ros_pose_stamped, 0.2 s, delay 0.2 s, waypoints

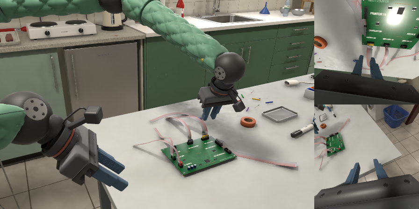R 762 -274 169, 66 24 -71, 34 -94 0, 41. L 968 135 103, -16 36 -92, -91 -42 0, 21. Camera 881 -698 536, -10 90 -43, 99 11 1
right_pose: {position: {x: 0.7617, y: -0.2741, z: 0.1695}, orientation: {x: -0.910, y: -0.159, z: -0.377, w: 0.066}}
right_gripper: {position: 0.0407}
left_pose: {position: {x: 0.9677, y: 0.1349, z: 0.1027}, orientation: {x: -0.824, y: 0.530, z: 0.167, w: 0.109}}
left_gripper: {position: 0.0206}

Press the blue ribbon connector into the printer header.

right_pose: {position: {x: 0.7618, y: -0.2738, z: 0.1689}, orientation: {x: -0.910, y: -0.163, z: -0.375, w: 0.067}}
left_pose: {position: {x: 0.9657, y: 0.1768, z: 0.1158}, orientation: {x: -0.790, y: 0.610, z: 0.054, w: 0.041}}
left_gripper: {position: 0.0236}
